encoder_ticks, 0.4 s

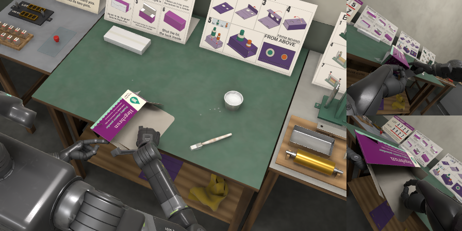R joints 21 38 -49 114 16 -52 37, 429 -96 793, 16 14 -98, 89 40 21, 0, tips 32 78 95, 29 110 121, 5 40 64, -10 38 59, -22 37 54. L joints -23 21 -25 117 77 -12 2, 294 6 833, 17 -94 -30, -98 -13 -15, 0, tips 33 -78 94, 29 -109 122, 5 -40 64, -10 -38 58, -22 -37 55. Torso joints 312. Base. Camera -190 -486 1976, 54 24 -81, 42 -91 1
2292,2483,1487,3348,2228,1455,2469,0,32,78,95,29,110,121,5,40,64,-10,38,59,-22,37,54,1781,2288,1763,3382,2919,1908,2065,0,33,-78,94,29,-109,122,5,-40,64,-10,-38,58,-22,-37,55,312,0,0,2048

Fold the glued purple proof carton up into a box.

2297,2479,1482,3342,2236,1446,2465,0,33,78,95,30,106,123,5,40,64,-10,38,59,-22,37,54,1751,2187,1842,3430,2670,1772,2263,0,33,-78,94,29,-108,122,5,-40,64,-10,-38,58,-22,-38,56,311,0,0,2048
